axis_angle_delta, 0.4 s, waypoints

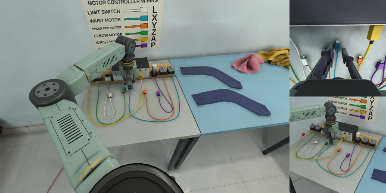R 813 -10 29, 0 0 -100, -2 -100 0, 23. Camera 233 -11 587, 65 -9 -75, -14 -99 0

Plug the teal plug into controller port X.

position: 0.0 0.1 -0.6; rotation: 0.00 0.00 -1.00 2.5
